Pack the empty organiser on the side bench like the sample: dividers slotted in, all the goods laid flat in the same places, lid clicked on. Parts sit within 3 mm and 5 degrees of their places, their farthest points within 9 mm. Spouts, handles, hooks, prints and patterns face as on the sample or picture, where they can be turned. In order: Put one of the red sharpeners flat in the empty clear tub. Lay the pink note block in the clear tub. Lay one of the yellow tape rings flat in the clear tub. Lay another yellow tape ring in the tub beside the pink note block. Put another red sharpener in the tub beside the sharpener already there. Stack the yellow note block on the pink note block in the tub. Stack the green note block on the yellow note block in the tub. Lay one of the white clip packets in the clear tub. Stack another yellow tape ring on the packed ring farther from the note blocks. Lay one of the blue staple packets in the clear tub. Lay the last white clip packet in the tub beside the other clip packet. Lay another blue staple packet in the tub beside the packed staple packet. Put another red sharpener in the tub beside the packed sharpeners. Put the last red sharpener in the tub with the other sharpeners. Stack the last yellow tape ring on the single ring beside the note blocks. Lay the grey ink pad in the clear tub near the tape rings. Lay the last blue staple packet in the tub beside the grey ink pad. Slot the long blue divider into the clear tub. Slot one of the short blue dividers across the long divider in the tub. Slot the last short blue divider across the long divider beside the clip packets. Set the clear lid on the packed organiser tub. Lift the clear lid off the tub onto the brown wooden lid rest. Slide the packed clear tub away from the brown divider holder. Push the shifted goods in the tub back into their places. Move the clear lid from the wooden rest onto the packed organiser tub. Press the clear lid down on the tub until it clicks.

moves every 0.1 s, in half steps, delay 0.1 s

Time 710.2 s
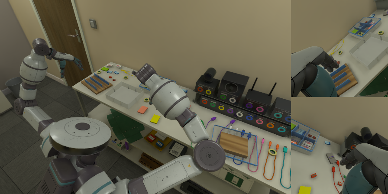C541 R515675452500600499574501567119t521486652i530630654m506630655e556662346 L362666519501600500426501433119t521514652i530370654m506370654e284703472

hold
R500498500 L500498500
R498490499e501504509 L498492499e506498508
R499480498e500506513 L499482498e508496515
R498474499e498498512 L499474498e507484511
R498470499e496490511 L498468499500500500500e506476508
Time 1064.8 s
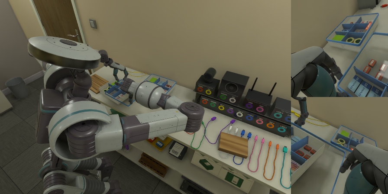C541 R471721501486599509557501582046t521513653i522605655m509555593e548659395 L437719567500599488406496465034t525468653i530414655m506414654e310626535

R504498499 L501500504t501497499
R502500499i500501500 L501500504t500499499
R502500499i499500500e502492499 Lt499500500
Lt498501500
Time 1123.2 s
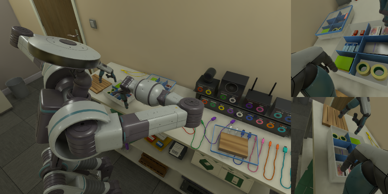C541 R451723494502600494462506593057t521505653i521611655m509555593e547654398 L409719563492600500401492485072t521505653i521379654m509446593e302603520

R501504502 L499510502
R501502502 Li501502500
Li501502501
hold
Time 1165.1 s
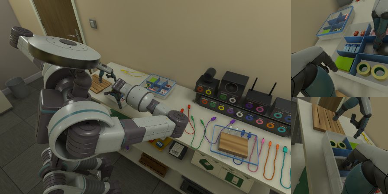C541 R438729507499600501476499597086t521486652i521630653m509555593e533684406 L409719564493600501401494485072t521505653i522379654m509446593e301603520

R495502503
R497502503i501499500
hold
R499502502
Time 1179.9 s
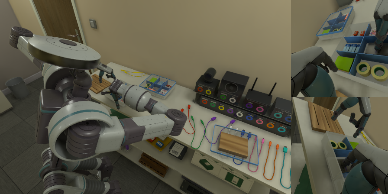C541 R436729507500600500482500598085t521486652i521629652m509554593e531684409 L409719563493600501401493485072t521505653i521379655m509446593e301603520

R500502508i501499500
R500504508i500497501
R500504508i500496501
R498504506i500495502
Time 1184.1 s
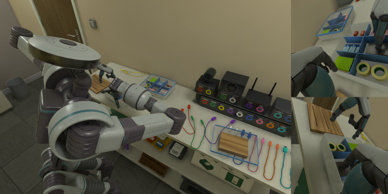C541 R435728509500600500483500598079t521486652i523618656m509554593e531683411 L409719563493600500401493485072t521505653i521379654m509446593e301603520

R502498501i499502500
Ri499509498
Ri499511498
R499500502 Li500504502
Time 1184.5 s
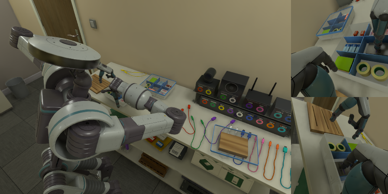C541 R436728509500600500482500598082t521486652i522623655m509554593e531683411 L409719563493600501401493485072t521505653i521379654m509446593e302603520

Ri500504499
hold
Li501504501
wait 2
R500496500
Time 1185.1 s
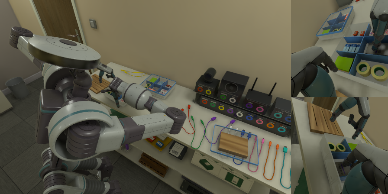C541 R435728509500600500482500598085t521486652i522629653m509554593e531683411 L409719563493600501401493485072t521505653i521380655m509446593e301603520

R500492500
R499480502e504482507
R499468502
R499456502
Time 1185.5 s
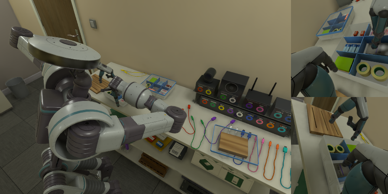C541 R435724509500600500482500598085t521486652i522629653m509554593e531681412 L409719563493600501401493485072t521505653i521379655m509446593e301603520

R500452500
R499464502
R499486502
R499498502
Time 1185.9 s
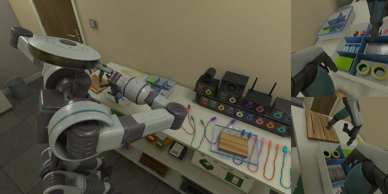C541 R435716509500600500482500598085t521486652i522629653m509554593e532676414 L409719563493600501401494485072t521505653i521379655m509446593e301603520

hold
Rt500505501i500499500
R499496502498502499500t500509501i500496501
R498488501496506499500t500511501i500493501
R495488503494510500500t500511500i500491501
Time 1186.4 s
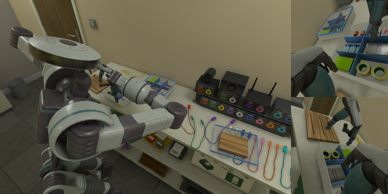C541 R435715509500600499484501599077t522493653i522626654m509554593e532676414 L409719563493600501401493485072t521505653i521379655m509446593e301603520

R495496503494512500500t500507500i500490501
R497500503494514498500t500506500
R497500503494512498500t500504500i500494500e490492518
R497500503496508499500i500495500
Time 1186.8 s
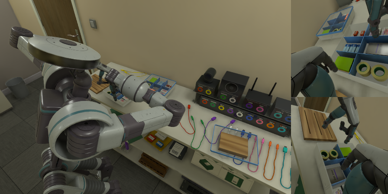C541 R434714509500600494493506600061t522503653i522615655m509554593e530675418 L409719563493600501401493485072t521505653i521379655m509446593e301603520

R498502501496504499500t500502500i499500500
R498502501498502499500t499500500i500499500
Rt500501500i500498500 Li501503500
hold
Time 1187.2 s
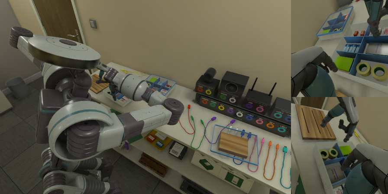C541 R434714509500600493496508600058t521505653i521613655m509554593e528674420 L409719563493600501401494485072t521505653i521379655m509446593e301603520

Ri500499500
Li501504501
R502504501
R502508501
R500518500
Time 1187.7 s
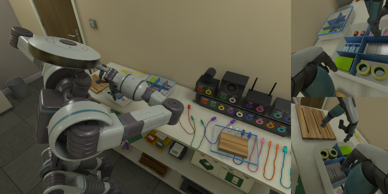C541 R434714509501600493496507600056t522505653i522611655m509554593e528674420 L409719563493600501401493485072t521505653i521379654m509446593e301603520

R500528500
R500536500
R502540501e493534488
R502538501e488548484
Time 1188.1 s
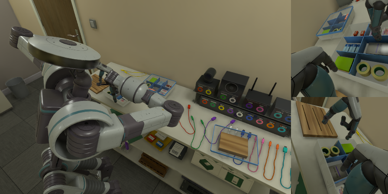C541 R434720509500600492496508600056t522505653i522611655m509554593e528677419 L409719563493600501401493485072t521505653i521379654m509446593e301603520

R502534501e486548483
R502524501e489532488
R500516500 Li501505502
R500510500
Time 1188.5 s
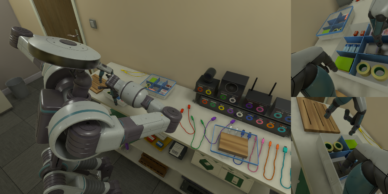C541 R434726509500600492496508600056t522505653i522611655m509554593e526686416 L409719563493600501401493485072t521505653i521379654m509446593e301603520

R499506502
R501506502
hold
R500506500
R500506500
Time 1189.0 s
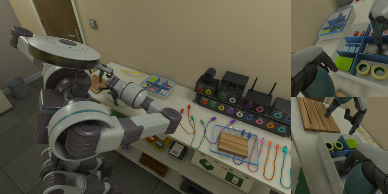C541 R434727509500600494496507600056t522505653i522610655m509554593e526687415 L409719563493600501401493485072t521505653i521380655m509446593e301603520

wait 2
R501506502 Li500504500
R501506504
R500506506 Li501504500
R500506508
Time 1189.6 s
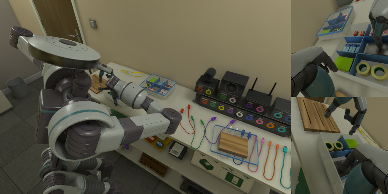C541 R434727509500600494496506600056t522505653i522610655m509554593e526687415 L409719563493600501401493485072t521505653i521379654m509446593e302603520

R499506510
R499504510i500503500
R500504508
R500506506
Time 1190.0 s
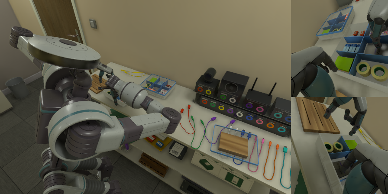C541 R434727510500600494496506600055t522505653i521609655m509554593e525687416 L409719563493600501401493485072t521505653i521379654m509446593e302603520

R501506504i500503499
Li501505502
hold
Ri499503500
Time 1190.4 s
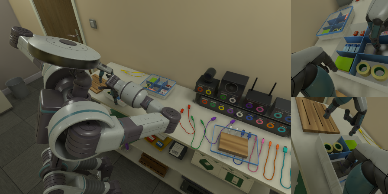C541 R434727511500600494496506600056t522506653i522610654m509554593e525687416 L409719563493600501401493485072t521505653i521379654m509446593e302603520

hold
hold
R501504502
Li501504501
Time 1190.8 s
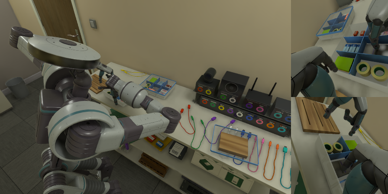C541 R434727511500600494496506600057t522506653i521613654m509554593e525687416 L409719563493600501401493485072t521505653i521380655m509446593e301603520

R501502502i501500500
R499500502
R499496502i501499501
R499490502
R499488502i500498500
R499490502 Li501504500
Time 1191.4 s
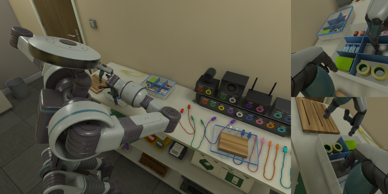C541 R434726511500600493496507600057t522506653i522612655m509554593e525686417 L409719563493600501401494485072t521505653i521380655m509446593e301603520

hold
R500498500
Li501504501
hold
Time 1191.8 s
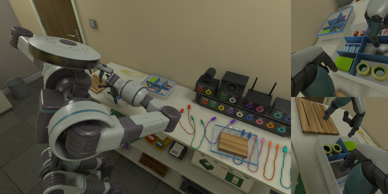C541 R434725511501600493496507600056t522506653i522610654m509554593e525686417 L409719563493600501401494485072t521505653i521379654m509446593e301603520

R501500502
R501498502
R499494502
R499484502
R499474502
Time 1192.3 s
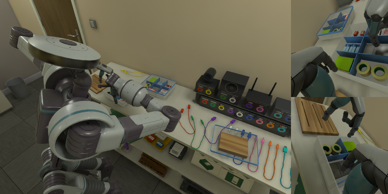C541 R434724511500600493496507600056t522506653i522610654m509554593e525686418 L409719563493600501401493485072t521505653i521379654m509446593e301603520

R500464500e505478510
R500458500e507474512
R508460507500498500500e508476507
R522476515500496500500e511482497 Li501504502
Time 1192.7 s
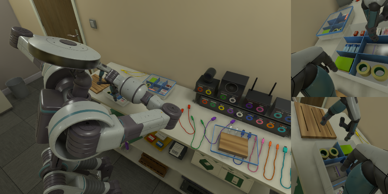C541 R434717511501600493496507600056t522506653i522610654m509554593e526682419 L409719563493600501401494485072t521505653i521379654m509446593e301603520

R539488523500494500500
R546498527499490502500
R547500529500490500500e521476486 Li501504501
R548502527500490500500e528452490
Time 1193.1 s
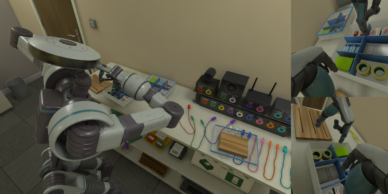C541 R441713515501600493491507599056t522506653i522610654m509554593e528678418 L409719563493600501401494485072t521505653i521380655m509446593e301603520

R548500527500490500500e528448490
R547502529500490500500e520470489 Li500503500
R547500529500492500500e514486488
R548500527499492502500
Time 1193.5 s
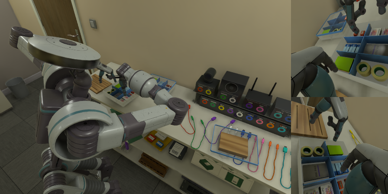C541 R451713521502600493483507598056t522506653i522610654m509554593e533669416 L409719563493600501401494485072t521505653i521380655m509446593e301603520

R544500526500492500500 Li501504500
R537502524500492500500
R528502517500494500500
R517502512500496500500
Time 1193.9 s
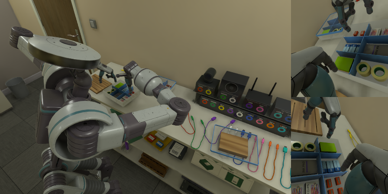C541 R460713526502600492477508597056t522506653i522610654m509554593e535668414 L409719563493600501401493485072t521505653i521379654m509446593e301603520

R510500507
hold
hold
Li501504502
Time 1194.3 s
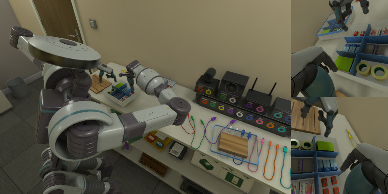C541 R463713528502600492476508597056t522506653i522610654m509554593e535668414 L409719563493600501401493485072t521505653i521379654m509446593e301603520

hold
R496502499
R492502498
R485502493500504500500
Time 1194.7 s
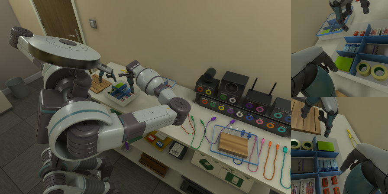C541 R463713527502600492476508597056t522506653i522610654m509554593e535668414 L409719563493600501401494485072t521505653i521379655m509446593e301603520

R474502488500506500500
R464502482500506500500e497502503
R456502478500508500500e496502507
R453502475500510500500e493506508
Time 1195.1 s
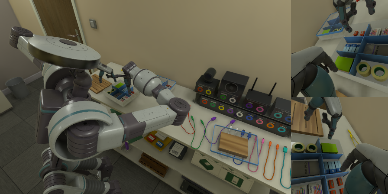C541 R457713524501600493480507598056t522506653i522610654m509554593e535669414 L409719563493600501401494485072t521505653i521380655m509446593e301603520

R451504475500510500500
R451502475500510500500
R451504475500510500500
R451502475498510499500 Li501503500
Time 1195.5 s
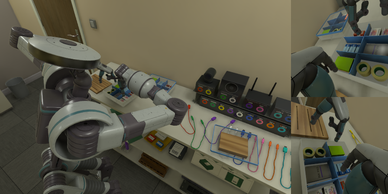C541 R446714518501600493487507599056t522506653i522610654m509554593e533671417 L409719563493600501401494485072t521505653i521380655m509446593e301603520

R451502475498510499500e484506518
R455508476500508500500e485506516
R464514481500508500500
R476522489
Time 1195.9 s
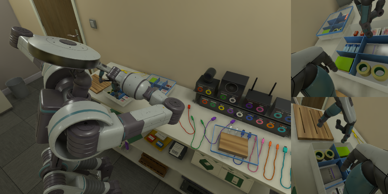C541 R436715513501600493494507600056t522506653i522610654m509554593e529673420 L409719563493600501401494485072t521505653i522379654m509446593e301603520

R489534496
R498540499 Li500504501
R502536501e493530489
R502526501e489540488
